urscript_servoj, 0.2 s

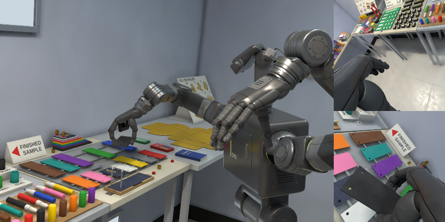R joints 124 76 -103 131 68 -88 76, 425 -330 120, 1 0 -100, 92 -39 1, 53, tips 15 12 124, 24 81 125, 7 80 126, -10 42 56, -22 42 51. L joints 19 112 24 88 110 -89 6, 381 494 354, 0 0 -100, -100 0 0, 96, tips 15 12 123, 21 -106 124, 4 -106 125, -13 -107 122, -28 -104 102. Torso joints 212. Base. Camera 788 1195 556, -32 -93 -19, -95 31 10
servoj([2.1723, 1.3290, -1.7970, 2.2845, 1.1784, -1.5272, 1.3314]) # right
rq_move(113) # right
set_thumb([0.015, 0.012, 0.124]) # right
set_index([0.024, 0.081, 0.125]) # right
set_middle([0.007, 0.080, 0.126]) # right
set_ring([-0.010, 0.042, 0.056]) # right
set_little([-0.022, 0.042, 0.051]) # right
servoj([0.3392, 1.9540, 0.4184, 1.5279, 1.9193, -1.5494, 0.1125]) # left
rq_move(0) # left
set_thumb([0.015, 0.012, 0.123]) # left
set_index([0.021, -0.106, 0.124]) # left
set_middle([0.004, -0.106, 0.125]) # left
set_ring([-0.013, -0.107, 0.122]) # left
set_little([-0.028, -0.104, 0.102]) # left
set_torso([0.212])
set_base([0.000, 0.000, 0.0000])

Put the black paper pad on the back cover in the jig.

servoj([2.1459, 1.1121, -1.7878, 2.3026, 1.2081, -1.6820, 1.7011]) # right
rq_move(152) # right
set_thumb([0.016, 0.025, 0.123]) # right
set_index([0.023, 0.075, 0.125]) # right
set_middle([0.006, 0.073, 0.124]) # right
set_ring([-0.011, 0.042, 0.057]) # right
servoj([0.3395, 1.9543, 0.4189, 1.5263, 1.9204, -1.5500, 0.1117]) # left
set_base([0.000, 0.000, -0.0001])
